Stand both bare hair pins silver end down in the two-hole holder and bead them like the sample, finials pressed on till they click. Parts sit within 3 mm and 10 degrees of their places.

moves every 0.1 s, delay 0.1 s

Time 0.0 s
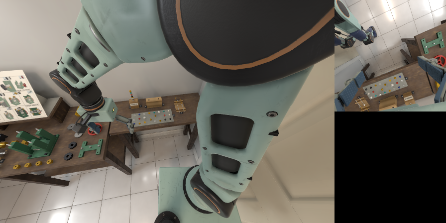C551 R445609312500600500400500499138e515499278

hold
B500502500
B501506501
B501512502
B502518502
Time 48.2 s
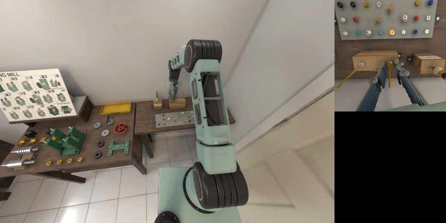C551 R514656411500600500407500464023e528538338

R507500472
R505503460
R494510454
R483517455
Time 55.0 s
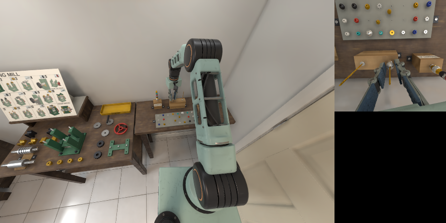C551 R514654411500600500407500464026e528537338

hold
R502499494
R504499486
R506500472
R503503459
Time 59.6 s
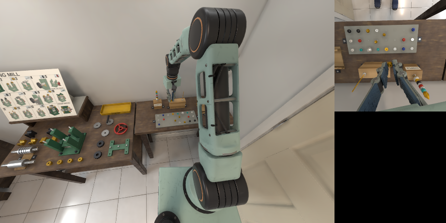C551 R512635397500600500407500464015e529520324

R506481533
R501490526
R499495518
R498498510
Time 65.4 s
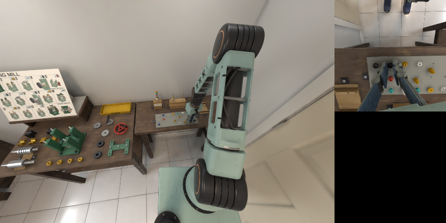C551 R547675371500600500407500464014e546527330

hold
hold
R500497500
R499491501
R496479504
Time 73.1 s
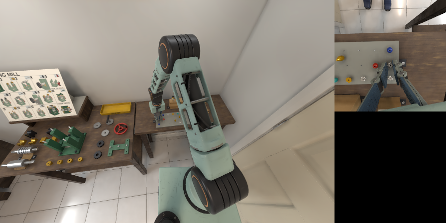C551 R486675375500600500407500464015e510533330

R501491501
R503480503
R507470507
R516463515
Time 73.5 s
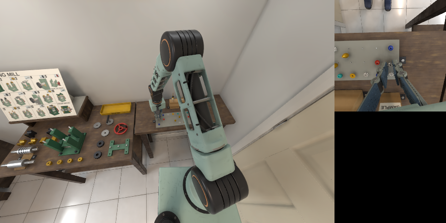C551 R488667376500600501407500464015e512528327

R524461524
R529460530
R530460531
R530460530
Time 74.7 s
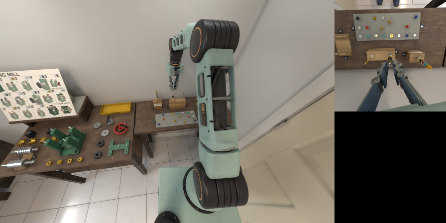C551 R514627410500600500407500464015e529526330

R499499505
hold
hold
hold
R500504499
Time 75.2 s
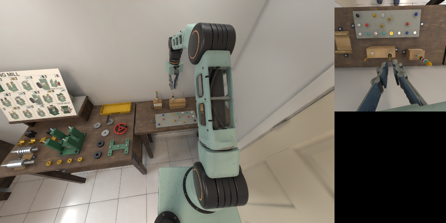C551 R514626412500600500407500464015e529527330

R500509498
R501514498
R501516499
R501519499
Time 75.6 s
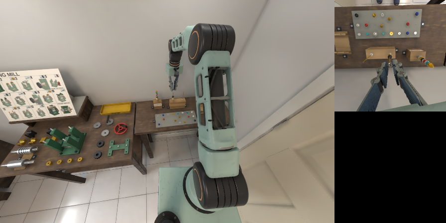C551 R514631411500600500407500464015e529528331

R500521500
R500523500
R500523500
R500517500
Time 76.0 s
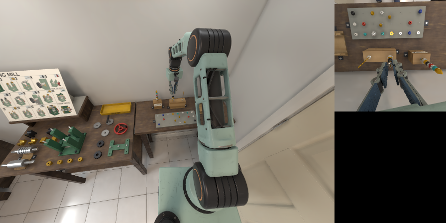C551 R514640411500600500407500464015e529532334

R500509499500500500510
R500502500500500500508
hold
hold
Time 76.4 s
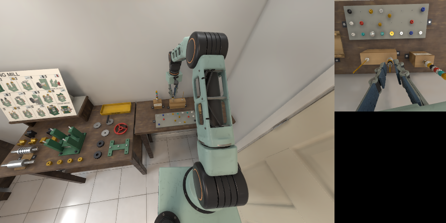C551 R514644411500600500407500464023e529533335

hold
R500500500
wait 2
R502500494
R504500487500500500503
R505501474500500500503
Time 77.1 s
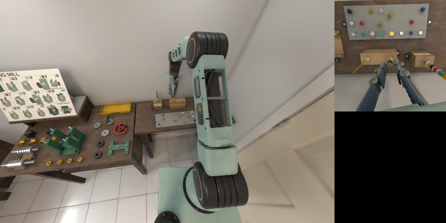C552 R515644409500600500407500464023e529530333

R503506463500500500503
R491517461
R477527463
R469532465
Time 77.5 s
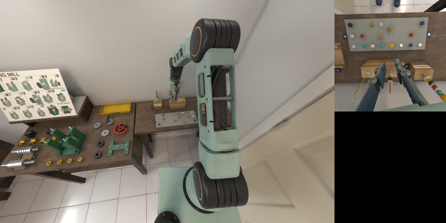C551 R513649395500600501407500464026e527524328

R470531467
R474528470
R478524475
R483517481
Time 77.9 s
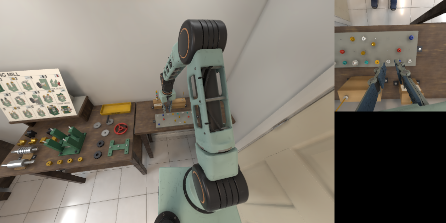C551 R501662381500600500407501464026e519525327

R489511487
R494506493
R497504497
hold
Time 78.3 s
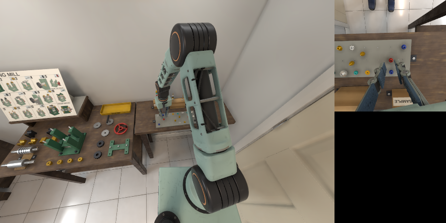C551 R497666376500600500407500464026e517526327

hold
hold
R500505499500500500495
R500511499
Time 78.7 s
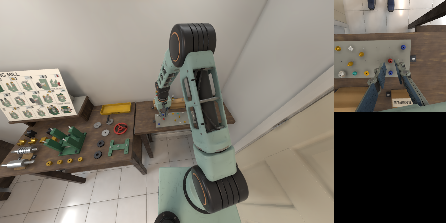C551 R496667376500600500407500464025e516527328

R500516499
R500516500
R500513500
R500509500
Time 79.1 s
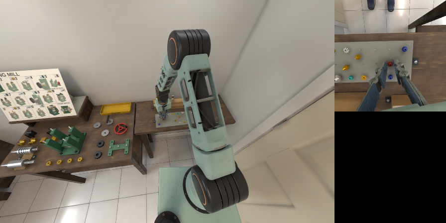C551 R496673376500600500407500464021e515531331

R500505500
hold
hold
R500501501500500500490
R500501501500500500490
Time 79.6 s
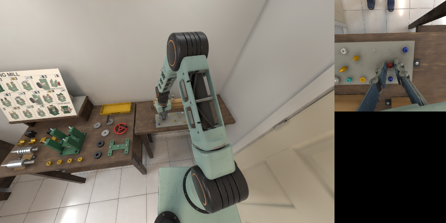C551 R496675376500600500407500464021e515532331

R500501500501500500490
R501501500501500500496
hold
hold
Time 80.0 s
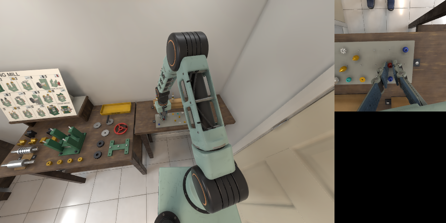C551 R496675376500600501407500464013e515531331

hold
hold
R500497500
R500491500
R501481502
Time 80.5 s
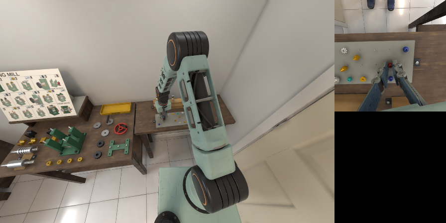C551 R496673376500600501407501464013e515530330

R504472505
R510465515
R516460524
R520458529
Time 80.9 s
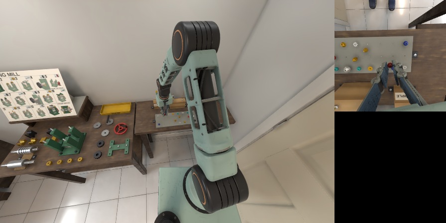C551 R501659382500600501407501464014e521524326

R520459529
R519459530
R520459530
R519461529
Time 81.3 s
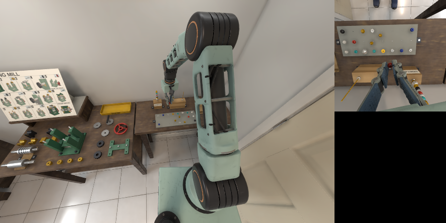C551 R509640394500600501407500464013e527521324

R517463530
R511472529
R506482528
R501491522
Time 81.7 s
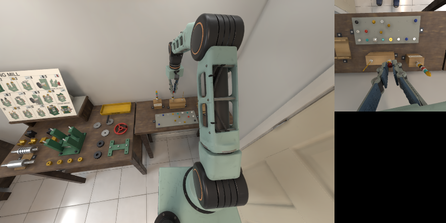C551 R514628407500600500407500464013e529524327

R498496516
R498498509500500500500
R499499505
hold
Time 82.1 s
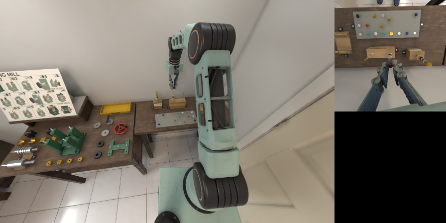C551 R514626412500600500407500464013e529527330

hold
hold
R500504499
R501509498
R501514498
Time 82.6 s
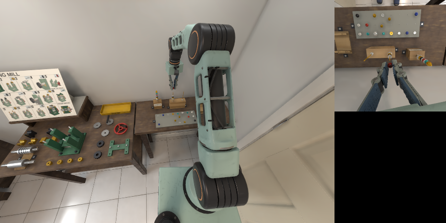C551 R514628411500600500407500464013e529527331

R501516499
R500517499
R500518499
R500521499
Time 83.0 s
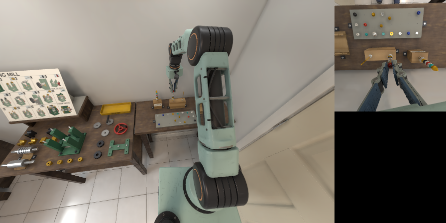C551 R514636411500600500407500464013e529529332

R500522500
R500516500
R500508500500500500510
R500502500500500500508
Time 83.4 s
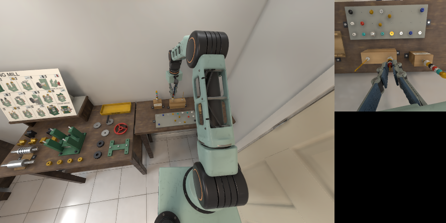C551 R514642411500600500407500464014e529532334

hold
hold
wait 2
R502499495
R504500487500500500506
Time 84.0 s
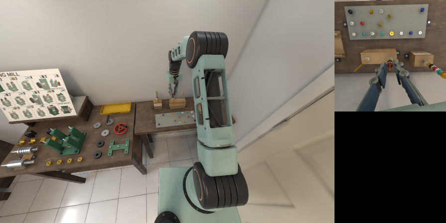C551 R514642410500600500407500464021e529531334

R502503474
R496509464
R479519466
R463529474
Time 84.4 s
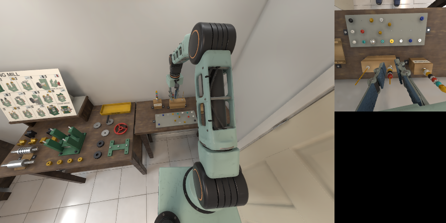C551 R513645399500600500407500464027e527525329

R456533479
R457532480
R461528482
R467524485
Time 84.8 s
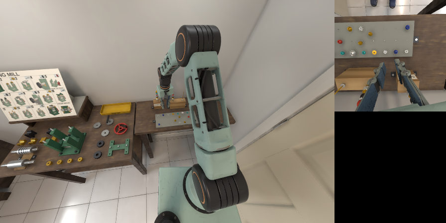C551 R495659389501600500407500464027e516530330

R476518489
R484512492
R491506495
R496503498
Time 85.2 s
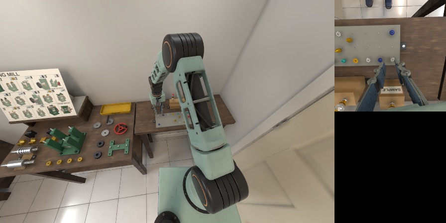C551 R486666385501600500407501464027e511532331

hold
hold
hold
R500505500500500500496
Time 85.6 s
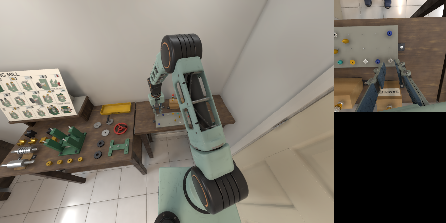C551 R485666385500600500407500464027e511533331

R500511500
R500516500
R500516501
R500513501
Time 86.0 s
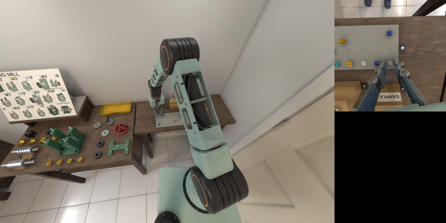C551 R485672385500600500407500464023e510536333

R500509500
R500505500
hold
hold
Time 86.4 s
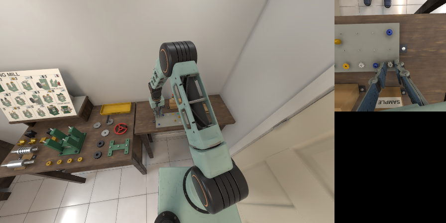C551 R485675385500600500407500464023e509538334

R500501500500500501490
R500501500501500501490
R500501500500500500490
R500501500500500499495
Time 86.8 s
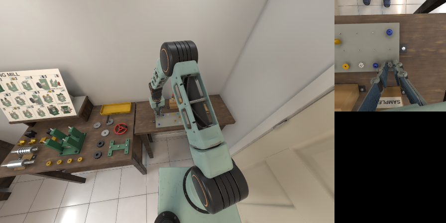C551 R485675385500600500407500464016e510538334

hold
hold
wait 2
R500497500
R500492500
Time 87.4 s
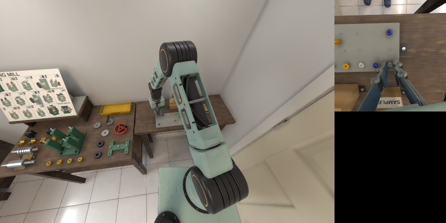C551 R485674385500600500407500464015e510537334

R502481501
R506471504
R516464510
R526460516
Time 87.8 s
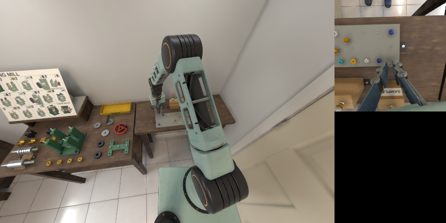C551 R488663387500600501407501464015e513531330

R531459519
R532459519
R532459519
R531460519
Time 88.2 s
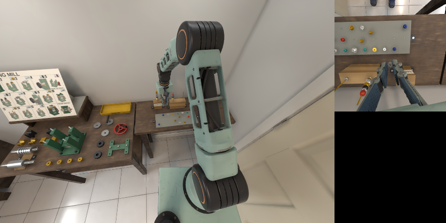C551 R502645395500600501407500464015e523524327

R530460520
R528462521
R520471523
R511481525
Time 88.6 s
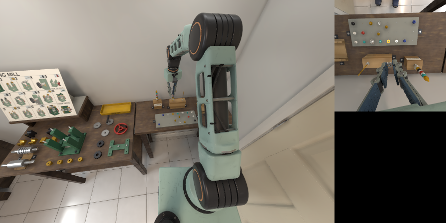C551 R513629404500600500407500464015e529522326

R503490522
R499496516
R498498509
R499499505
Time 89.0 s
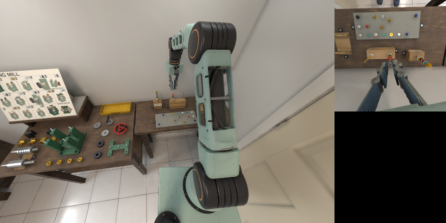C551 R514626411500600500407500464015e529527330

hold
hold
hold
R500503499
R501508499
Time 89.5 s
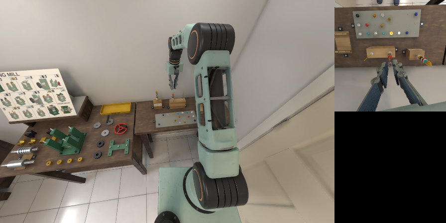C551 R514626412500600500407500464015e529527330

R501513498
R501515498
R501513499
R500511500
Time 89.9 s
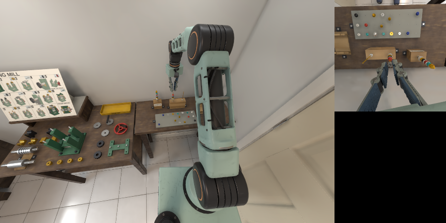C551 R514632411500600500407500464015e529528331

R500514500
R500517500
R500514500
R500507500500500500510
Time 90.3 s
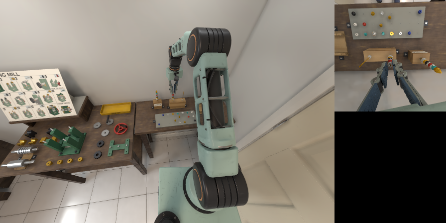C551 R514638411500600500407500464015e529530333

R499502500500500500508
hold
R500500500
hold
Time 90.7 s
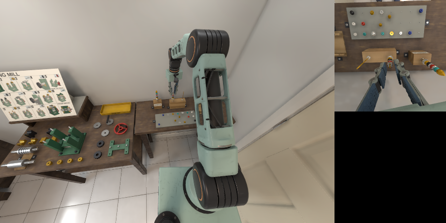C551 R514639411500600500407500464023e528531333

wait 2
R502500494
R505500487
R510505475
R514513466
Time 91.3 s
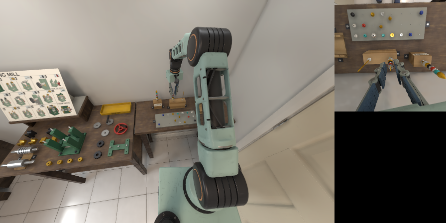C551 R516639407500600500407500464023e530527330

R515530468
R514544476
R512547482
R510540485
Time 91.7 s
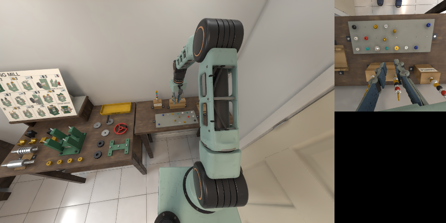C551 R522654395500600500407500464023e532527330

R507528489
R505521492
R503511496
R502505497
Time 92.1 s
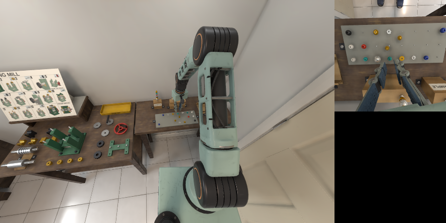C551 R524666390500600500407500464023e533530333

R501501499
hold
hold
R500505500500500500497
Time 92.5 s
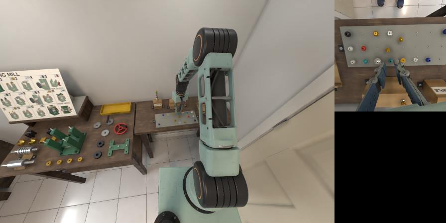C551 R525666390500600500407500464023e533530333

R499511500
R499516500
R500517499
R500513499
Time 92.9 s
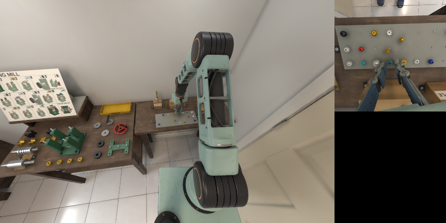C551 R525672390500600500407500464023e533534336

R500509500
R500505500
R500502500
hold
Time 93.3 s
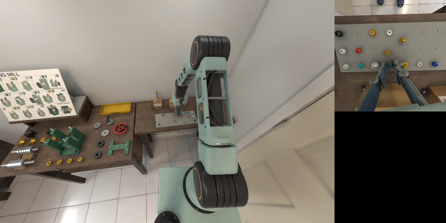C551 R525675390500600500407500464020e532535337

R500501500500500500489
hold
hold
hold
hold
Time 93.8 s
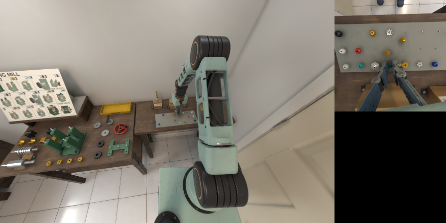C551 R525675390500600500407500464012e532535337

hold
R500496500
R500491500
R499480501
R497469504
